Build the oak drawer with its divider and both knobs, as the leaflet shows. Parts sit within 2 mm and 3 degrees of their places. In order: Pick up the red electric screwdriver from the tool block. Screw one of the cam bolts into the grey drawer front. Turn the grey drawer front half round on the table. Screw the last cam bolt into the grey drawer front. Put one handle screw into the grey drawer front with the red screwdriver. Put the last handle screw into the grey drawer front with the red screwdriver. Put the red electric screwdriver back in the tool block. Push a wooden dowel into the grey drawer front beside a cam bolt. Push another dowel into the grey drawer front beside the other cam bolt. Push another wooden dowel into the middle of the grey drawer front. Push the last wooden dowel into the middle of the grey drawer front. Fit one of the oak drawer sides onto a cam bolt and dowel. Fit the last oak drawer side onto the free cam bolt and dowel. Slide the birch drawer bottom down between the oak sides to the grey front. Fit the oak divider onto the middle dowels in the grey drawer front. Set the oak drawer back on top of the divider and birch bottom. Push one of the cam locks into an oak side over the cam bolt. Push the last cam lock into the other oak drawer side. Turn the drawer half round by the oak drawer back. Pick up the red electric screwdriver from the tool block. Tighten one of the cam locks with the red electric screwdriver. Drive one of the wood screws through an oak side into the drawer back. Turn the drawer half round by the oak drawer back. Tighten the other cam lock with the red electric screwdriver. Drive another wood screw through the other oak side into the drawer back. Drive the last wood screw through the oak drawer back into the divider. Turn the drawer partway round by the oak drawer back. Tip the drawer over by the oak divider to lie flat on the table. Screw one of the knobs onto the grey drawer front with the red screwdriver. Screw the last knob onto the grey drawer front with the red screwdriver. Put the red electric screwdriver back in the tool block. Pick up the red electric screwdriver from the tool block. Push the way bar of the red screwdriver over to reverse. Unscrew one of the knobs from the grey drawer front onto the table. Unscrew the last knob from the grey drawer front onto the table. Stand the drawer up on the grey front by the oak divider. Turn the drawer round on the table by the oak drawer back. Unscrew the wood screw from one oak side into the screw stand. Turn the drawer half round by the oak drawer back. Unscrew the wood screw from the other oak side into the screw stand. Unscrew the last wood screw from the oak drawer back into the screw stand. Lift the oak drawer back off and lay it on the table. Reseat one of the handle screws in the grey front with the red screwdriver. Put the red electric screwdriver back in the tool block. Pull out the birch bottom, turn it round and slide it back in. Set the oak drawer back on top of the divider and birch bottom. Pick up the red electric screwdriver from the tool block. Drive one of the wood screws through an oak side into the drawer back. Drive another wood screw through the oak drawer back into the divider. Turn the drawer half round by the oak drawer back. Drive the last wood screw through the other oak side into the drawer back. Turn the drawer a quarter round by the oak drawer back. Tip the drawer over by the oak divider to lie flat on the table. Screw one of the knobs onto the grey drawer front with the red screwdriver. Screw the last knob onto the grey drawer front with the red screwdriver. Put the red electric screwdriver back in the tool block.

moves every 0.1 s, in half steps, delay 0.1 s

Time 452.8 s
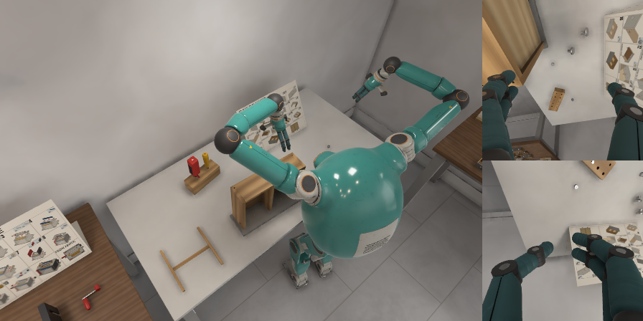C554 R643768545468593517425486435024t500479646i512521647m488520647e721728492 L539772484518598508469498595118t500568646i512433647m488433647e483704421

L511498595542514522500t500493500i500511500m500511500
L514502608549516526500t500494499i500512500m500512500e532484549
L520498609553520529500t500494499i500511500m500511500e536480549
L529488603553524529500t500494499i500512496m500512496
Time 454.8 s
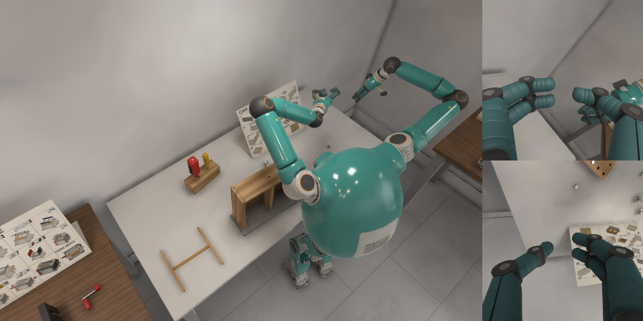C554 R643768545468593517425486435024t500479646i512521647m488520647e720729492 L602749536547505588575445464018t500519628i512484629m488484629e514707463

L581518451533544534500t500501501i500498501m500498501
L571534443533544534500
L565540435533544536500
L559546432531544536500
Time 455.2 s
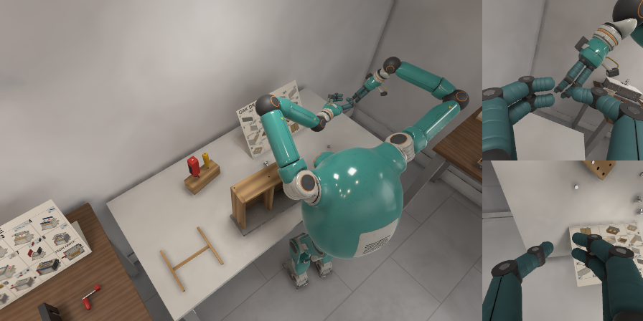C554 R643768545468593517425486435024t500479646i512521647m488520647e721728492 L620753525571501570568477431019t500519629i512482630m488483630e520709467

L555548431529542535500
L553552430531542536500e530500511
L543556430531544536500e531498509
L526562434529544535500
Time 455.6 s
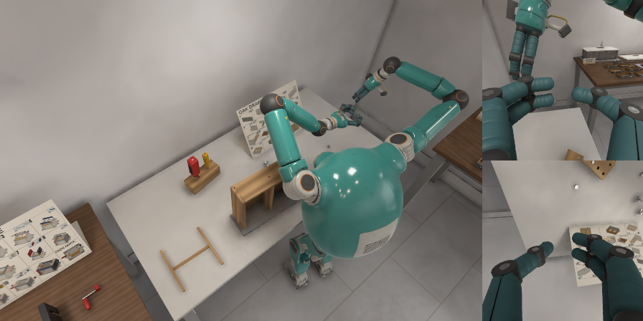C554 R643768545468593517425486435024t500479646i512521647m488520647e721728492 L633764509589509546545511411020t500519629i512482631m488482631e525710470

L509570436529542535500
L498574438528542537500
L493582435530544540500e517502506
L490582436530544538500e527498506
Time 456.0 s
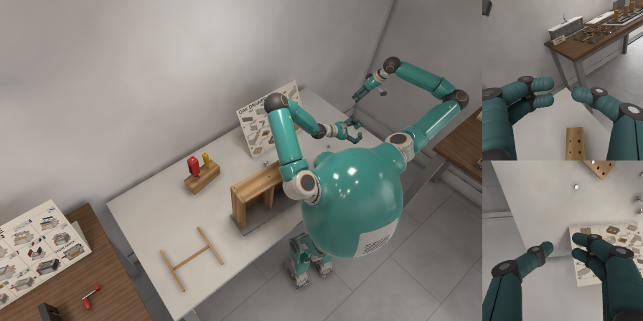C554 R643768545468593517425486435024t500479646i512521647m488520647e720728492 L636777496594524523513536408020t500519629i512482631m488482631e528711472

L486580439528544537500e532494503
L477572449528542537500e533488500
L462570460527542535500e542478495
L446572469527544535500e555470492
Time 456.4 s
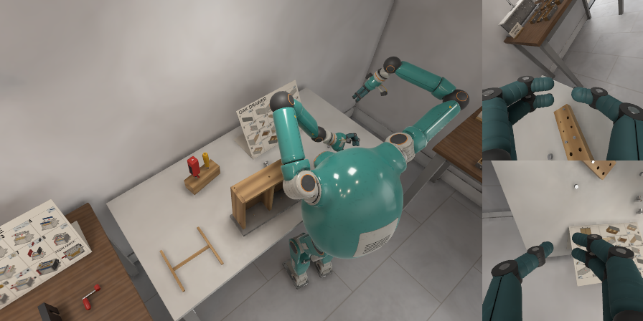C554 R643768545468593517425486435024t500479646i512521647m488520647e721728492 L633795483588548501472554420020t500519629i512482631m488482631e535709472

L436568477528544537500e565464486
L432570476528544539500e573472486
L431568478528546537500e575478487
L430562484527546535500
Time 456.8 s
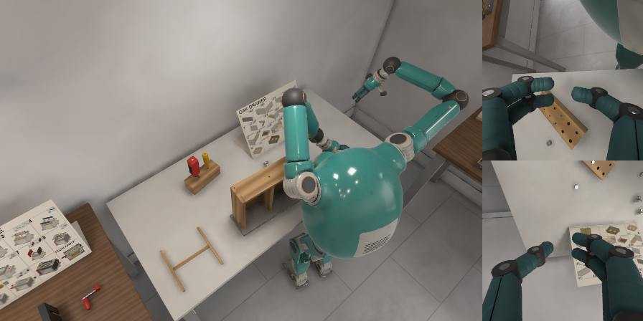C554 R643768545468593517425486435024t500479646i512521647m488520647e721728492 L619813475567573487432554451020t500519629i512482631m488482631e547704470

L428552493525544535500
L421542506524546537500
L414532517524548537500
L411528522525548535500
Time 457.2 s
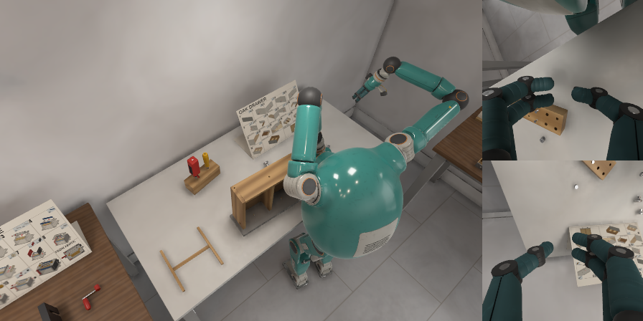C554 R643768545468593517425486435024t500479646i512521647m488520647e721728492 L602825474540590485409539488020t500519629i512482631m488482631e561701467

L412526525525546535500
L416524524523544532500
L427520522520540529500
L447514514514528520500
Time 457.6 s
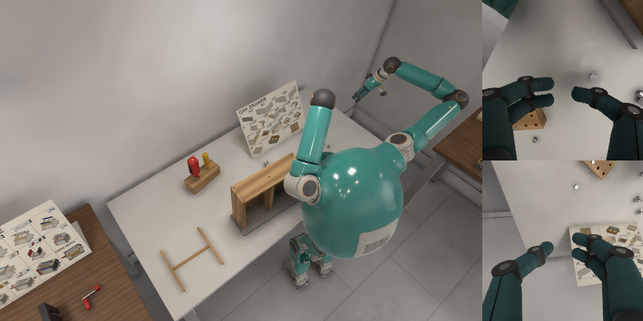C554 R643768545468593517425486435024t500479646i512521647m488520647e720728492 L582830479512599493405514527020t500519629i512482631m488482631e572700464

L470508507509516512500
L487504503
hold
hold
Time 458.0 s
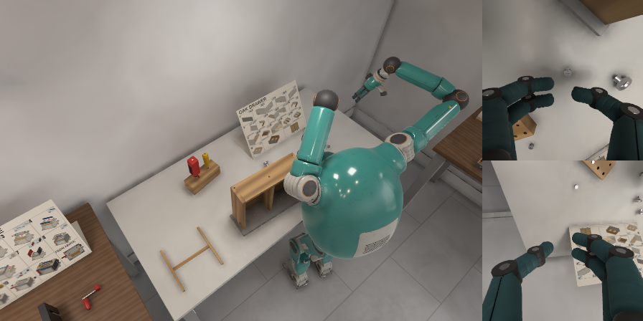C554 R643768545468593517425486435024t500479646i512521647m488520647e720728492 L574833482502600499409502541020t500519629i512482631m488482631e574702464

hold
hold
hold
L500498498
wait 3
